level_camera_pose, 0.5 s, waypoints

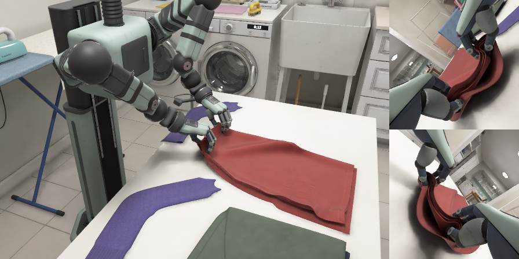R 30 603 915, 31 95 0, 95 -31 -1, 0, tips 14 41 100, 23 49 105, 3 49 104, -11 45 102. L 82 603 1020, 23 95 -22, -67 32 67, 1, tips 14 -37 102, 13 -51 105, 4 -50 105, -11 -47 102. Base. Camera 640, 0 51 86, 100 1 0
R508651479531595500595469499000t500500500i500500500m500500500r500500500 L520651505523595478433532567001t500500500i500500500m500500500r500500500 B500500500

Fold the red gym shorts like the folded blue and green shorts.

R509646479529596500596471499000t502519488i494483492m501492496 L522645505522595479432530567000t503478488i504519492m500509496r500501500
